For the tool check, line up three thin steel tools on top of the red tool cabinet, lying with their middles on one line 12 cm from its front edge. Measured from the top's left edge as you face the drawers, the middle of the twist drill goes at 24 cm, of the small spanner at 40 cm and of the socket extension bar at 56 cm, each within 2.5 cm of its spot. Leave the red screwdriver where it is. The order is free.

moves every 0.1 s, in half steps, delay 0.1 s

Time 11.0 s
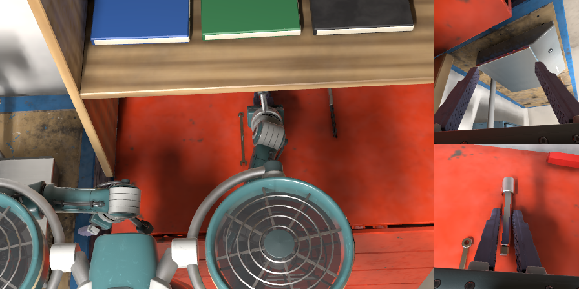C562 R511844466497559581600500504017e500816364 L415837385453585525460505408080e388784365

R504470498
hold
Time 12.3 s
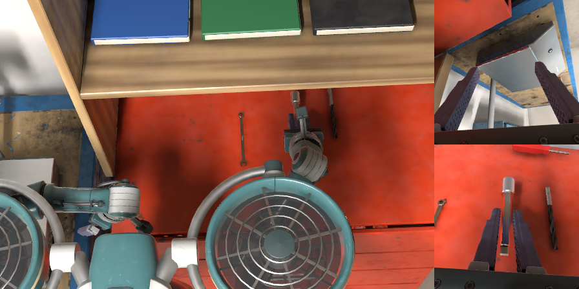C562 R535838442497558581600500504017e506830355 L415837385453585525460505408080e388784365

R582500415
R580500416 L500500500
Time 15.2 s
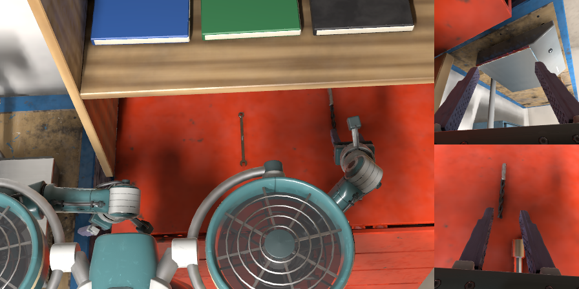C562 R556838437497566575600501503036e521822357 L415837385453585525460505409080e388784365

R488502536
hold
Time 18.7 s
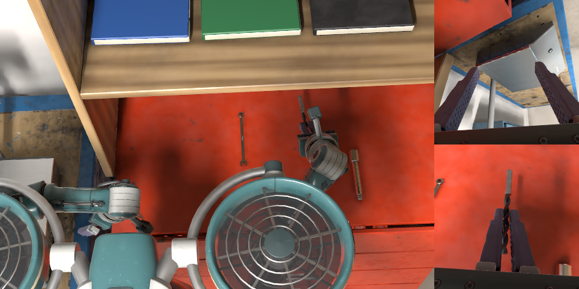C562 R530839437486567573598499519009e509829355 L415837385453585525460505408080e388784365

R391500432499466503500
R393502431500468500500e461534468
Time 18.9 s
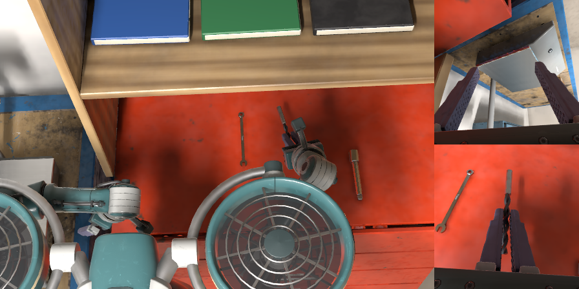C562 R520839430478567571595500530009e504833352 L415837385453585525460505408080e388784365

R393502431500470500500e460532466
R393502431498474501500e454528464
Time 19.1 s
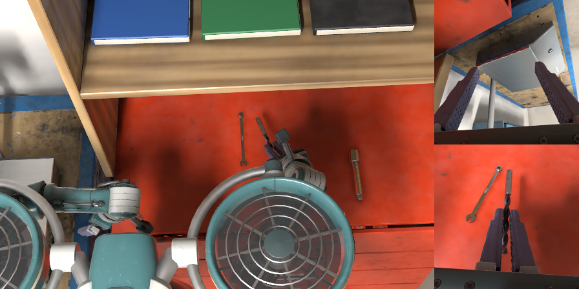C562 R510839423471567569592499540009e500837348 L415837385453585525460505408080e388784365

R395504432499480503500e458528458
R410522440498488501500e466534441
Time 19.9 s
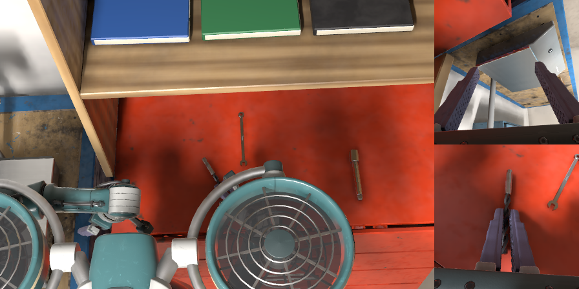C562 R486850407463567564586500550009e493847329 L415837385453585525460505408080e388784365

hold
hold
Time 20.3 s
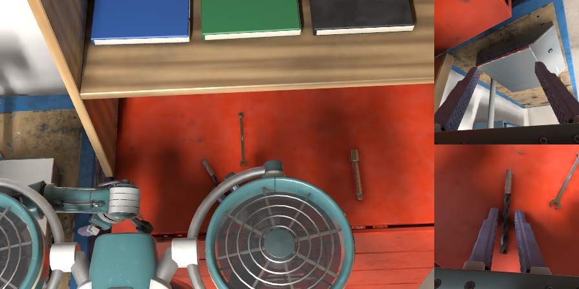C562 R486850407462567564586500551027e493847329 L415837385453585525460505408080e388784365

hold
hold
R502472504
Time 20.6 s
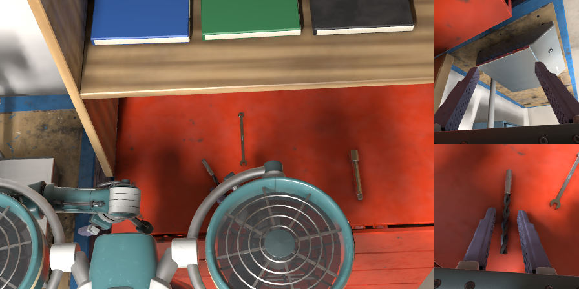C562 R486850407462567564586500551031e493847329 L415837385453585525460505408080e388784365

R506444513500504500500
R516436534500516500503
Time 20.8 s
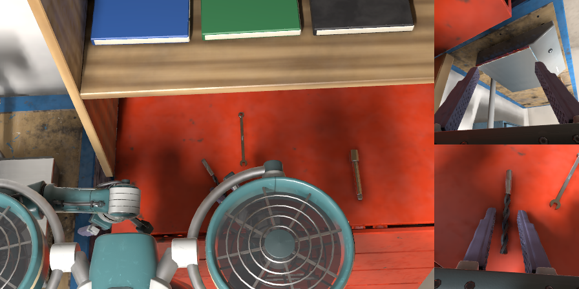C562 R486847407462567564586500550031e493845333 L415837385453585525460505408080e388784365

R525448553500528500500
R530468563502536499500
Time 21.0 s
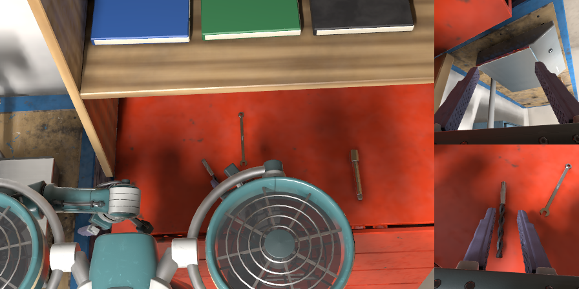C562 R488841411467567567589500545031e493842339 L415837385453585525460505408080e388784365

R533486566504540500500
R533498566504542500500
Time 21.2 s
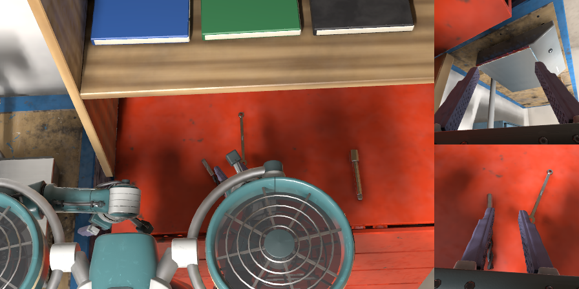C562 R491838418475566571594500533034e492840342 L415837386453585525460505408080e388784365

R533500566503540501500e491486519
R532500564503534501500e498482525
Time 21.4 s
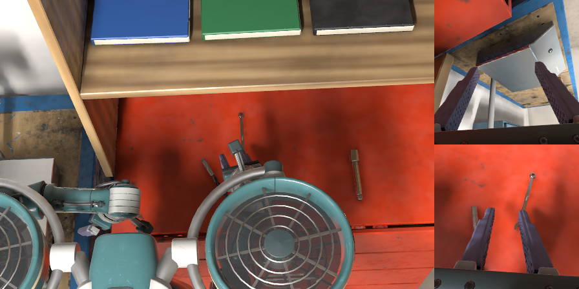C562 R494838424485566574598500519034e491838344 L415837385453585525460505408080e388784365

R530500559503528501500e500482524
R520500537502518499500
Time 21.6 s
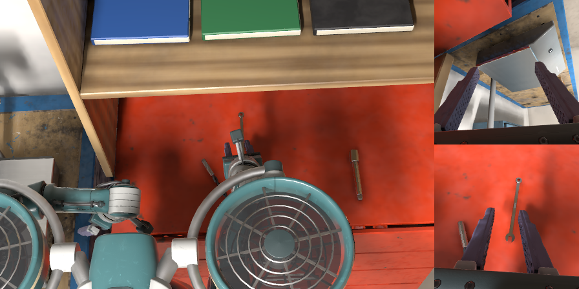C562 R497838431493565575600500509034e491836347 L415837385453585525460505408080e388784365

R509500515
hold
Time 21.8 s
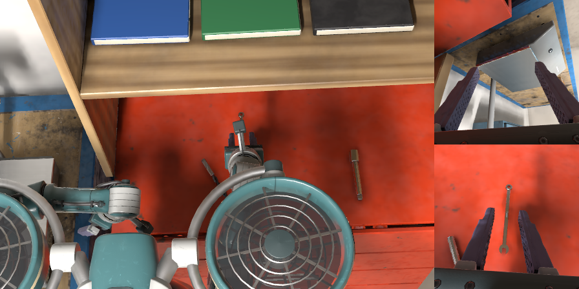C562 R499838434497565576600500503034e491836348 L415837386453585525460505409080e388784365

hold
hold
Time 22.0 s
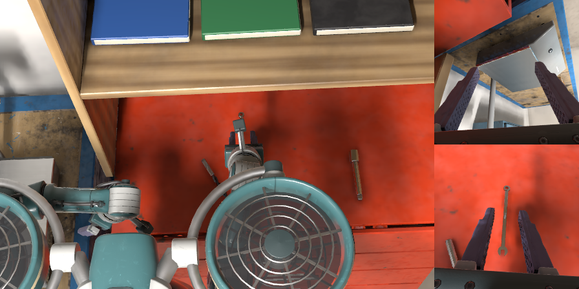C562 R499838434498565576600500503034e491836348 L415837385453585525460505408080e388784365

hold
R500526513
R498550525
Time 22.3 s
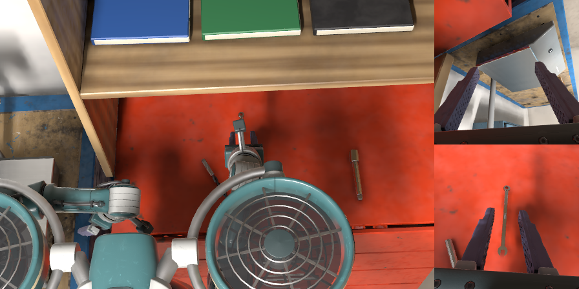C562 R499838434498565576600500503034e491836347 L415837385453585525460505408080e388784365

R498560529
R498552525502500499484
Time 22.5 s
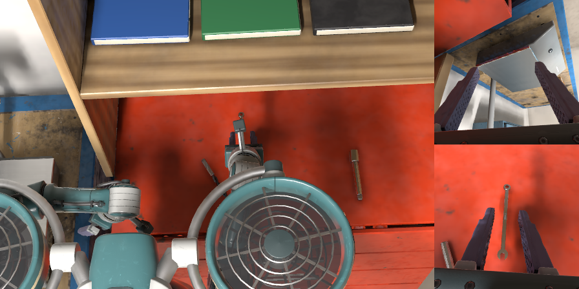C562 R499844437498565576600500503034e491837347 L415837385453585525460505408080e388784365

R499536516
R501520506
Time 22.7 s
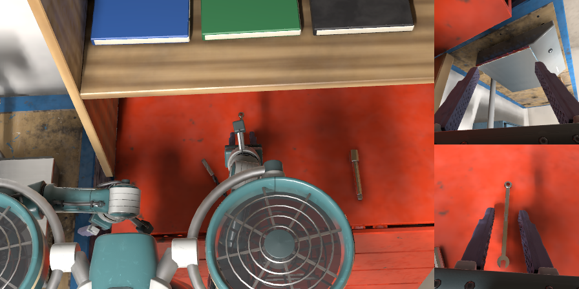C562 R498849440498565576600500503034e491837346 L415837385453585525460505408080e388784365

R501508502
hold
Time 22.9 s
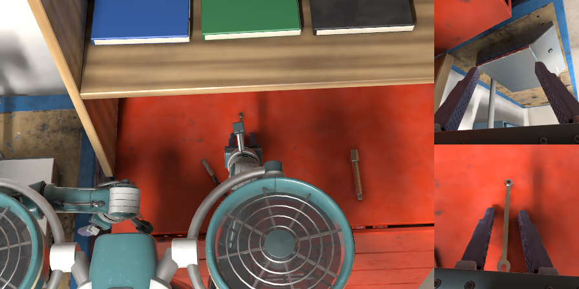C562 R498850440498564576600500503029e491837346 L415837385453585525460505408080e388784365

hold
R500500500500500500482
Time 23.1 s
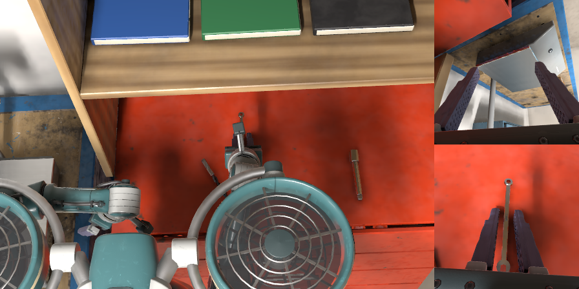C562 R498851440498564577600500503018e491838346 L415837385453585525460505408080e388784365

hold
hold
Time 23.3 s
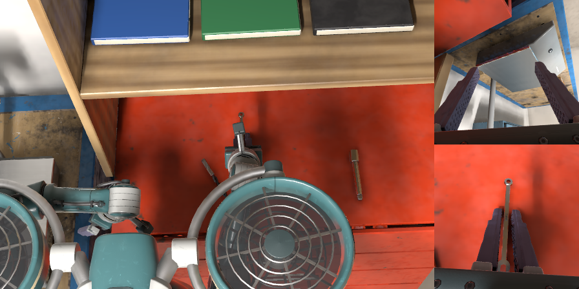C562 R498851440498564577600500503007e491838346 L415837385453585525460505408080e388784365

hold
R500496500
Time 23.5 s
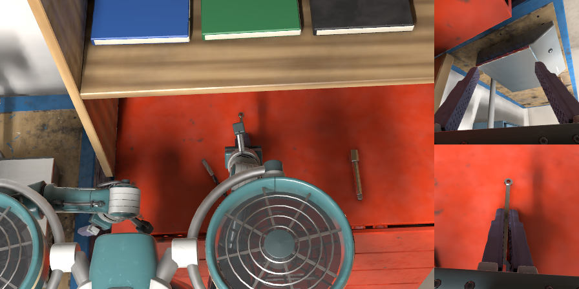C562 R498851440498564577600500503006e491838346 L415837385453585525460505408080e388784365

R503480496
R505462496
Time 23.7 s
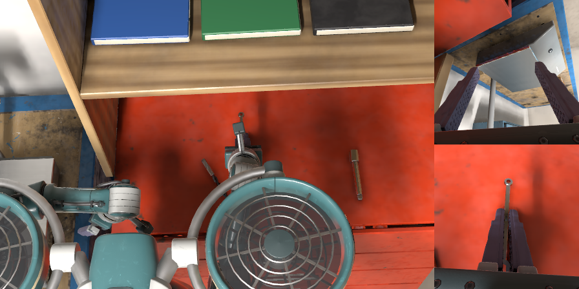C562 R499849440498564576600500503006e491837346 L415837385453585525460505408080e388784365

R506446495
R506444493e510484522
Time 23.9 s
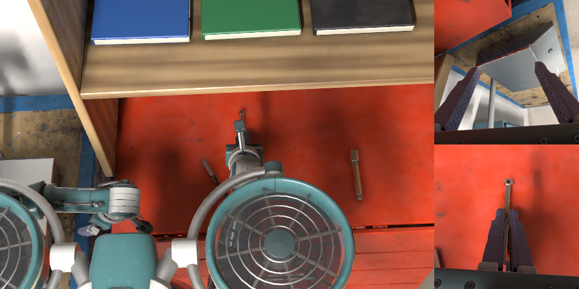C562 R499844439498564577600500503006e491836348 L415837385453585525460505408080e388784365

R504460494e509488515
hold
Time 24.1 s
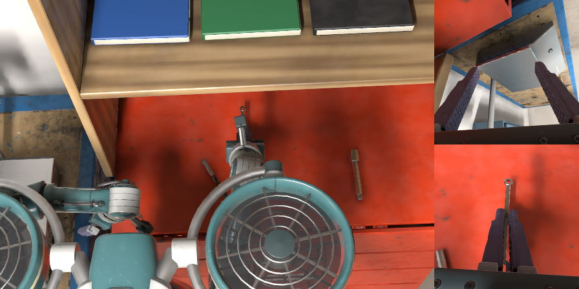C562 R500840438498564576600500503006e492835349 L415837385453585525460505408080e388784365

R500496500
hold
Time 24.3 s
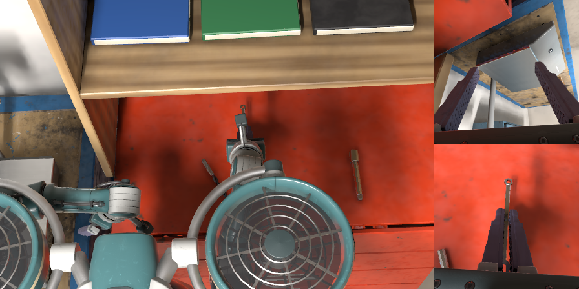C562 R500839438498564576600500503006e492834349 L415837385453585525460505408080e388784365

hold
R518500481
R537500461e504514485
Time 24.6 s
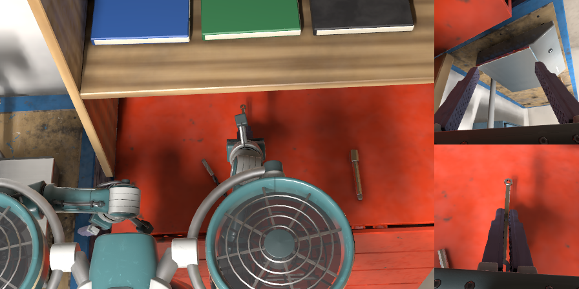C562 R500839438498564577600500503006e492835349 L415837385453585525460505408080e388784365

R556502441500498500500e503518479
R564502430
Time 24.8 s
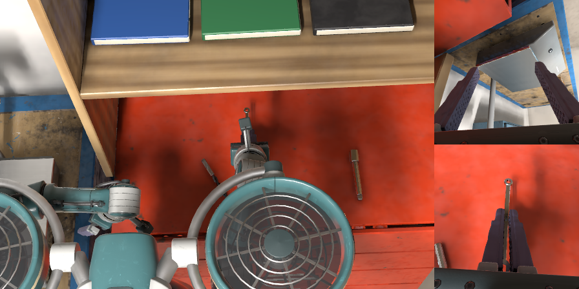C562 R504839433498564577600500503006e492837347 L415837385453585525460505408080e388784365

R570504423
R570508423
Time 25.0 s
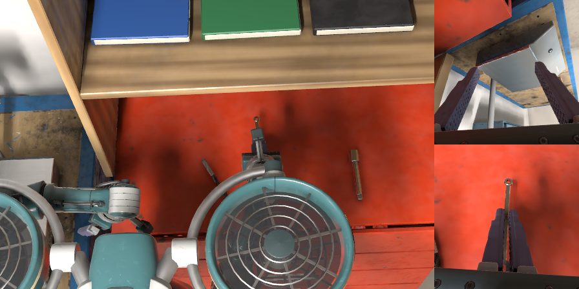C562 R511839426497564577600500504006e495840344 L415837385453585525460505408080e388784365

R562526434
R549544449
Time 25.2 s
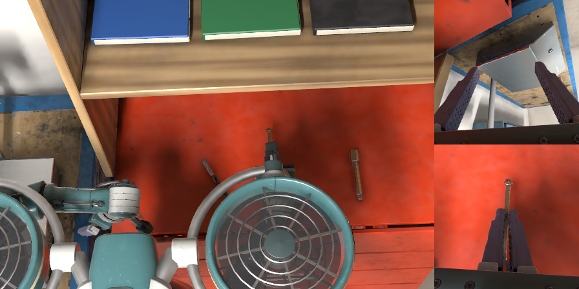C562 R518840419497564577600500504006e497842340 L415837385453585525460505408080e388784365

R531552468
R517544483
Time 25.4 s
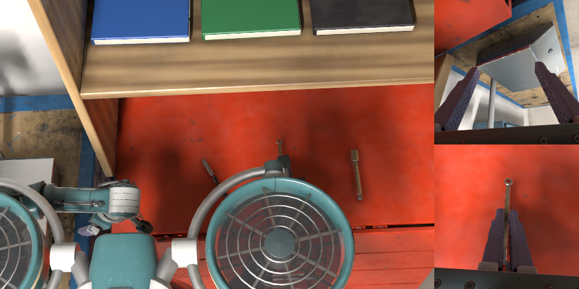C562 R523845414497564577600500504006e498844336 L415837385453585525460505408080e388784365

R506530493498500501500
R501516497498500501522
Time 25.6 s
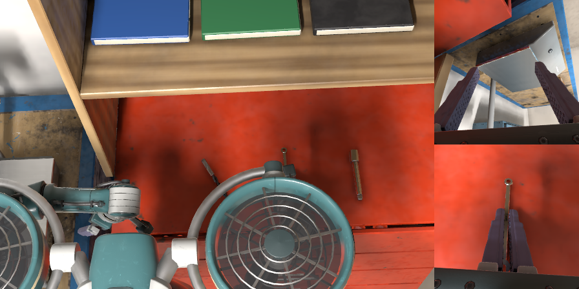C562 R524849413497564577600500504006e497845334 L415837385453585525460505408080e388784365

R500506500
hold
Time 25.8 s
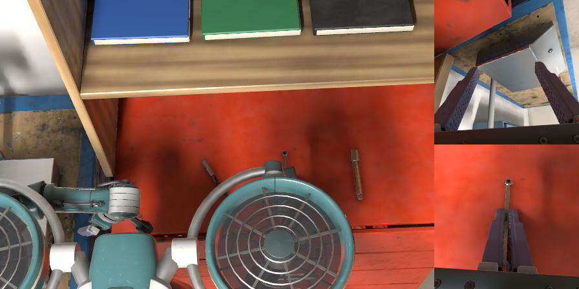C562 R524850413497565576600500504006e497845333 L415837385453585525460505408080e388784365

hold
hold
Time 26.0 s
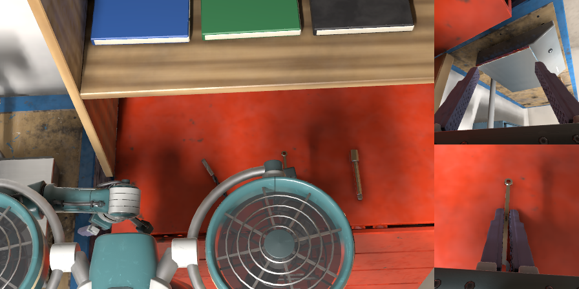C562 R524851413497565576600500504016e497845333 L415837385453585525460505408080e388784365

hold
hold
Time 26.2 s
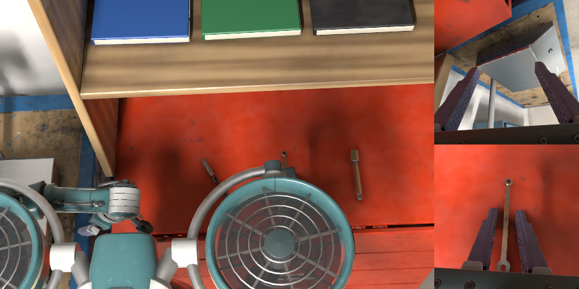C562 R524851413497565576600500504028e497845333 L415837385453585525460505408080e388784365

hold
R500478500
R500454500e517490523
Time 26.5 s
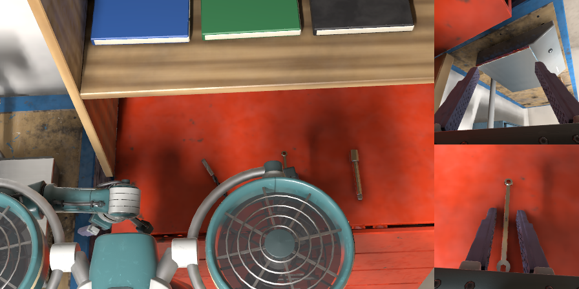C562 R524850413497565576600500504028e498845334 L415837385453585525460505408080e388784365

R501430502502500499500
R500420500504500500500
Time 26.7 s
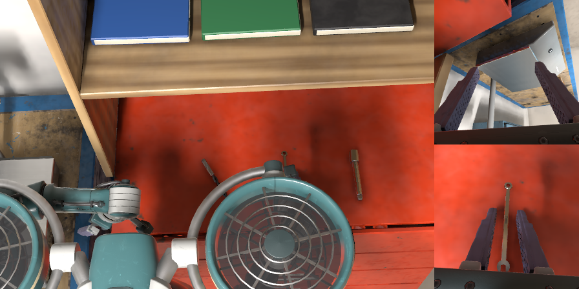C562 R524845413497565576600500504028e500843337 L415837385453585525460505408080e388784365

R501414502507500501500
R501418502509500500500
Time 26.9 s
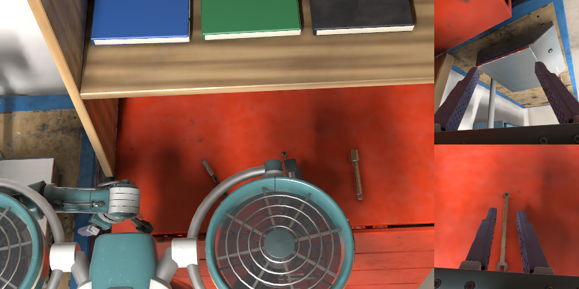C562 R524836413497563577600500504028e501841342 L415837385453585525460505408080e388784365

R501430502509500500500
R498446501
